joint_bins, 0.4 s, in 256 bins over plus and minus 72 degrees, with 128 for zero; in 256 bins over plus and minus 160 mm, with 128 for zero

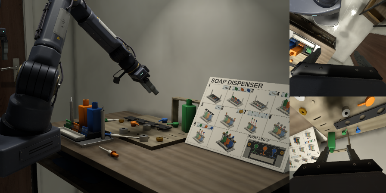R joints -32 42 -57 99 -33 17 65, 568 -394 981, 45 -49 -75, 73 69 -2, 58. L joints -25 -8 -8 110 -20 84 20, 311 231 1123, 0 0 -100, 0 100 0, 110. Torso joints 519. Base. Camera -790 -903 1192, 92 37 -16, 37 -93 0

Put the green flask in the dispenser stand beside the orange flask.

155 140 136 105 134 126 125 136 128 128 128 128 128 128 128 255 128 128 128 128
